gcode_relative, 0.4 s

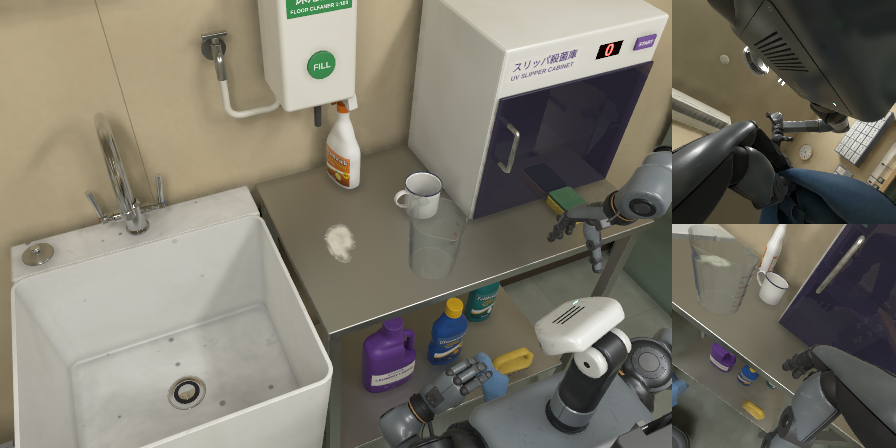R 332 -239 951, -16 3 -99, 99 2 -16, 96, tips 17 -13 122, 29 106 123, 6 107 125, -18 107 121. L 269 -26 709, 17 -99 0, 21 4 -98, 0, tips 16 -37 123, 24 -52 125, 6 -52 125, -13 -48 121. Camera -235 527 1831, 66 -27 -70, -38 -92 0

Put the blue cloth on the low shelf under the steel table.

T2 G91 G1 X34.3 Y29.2 Z-31.3 A-0.5 B8.3 C12.6 S0.0
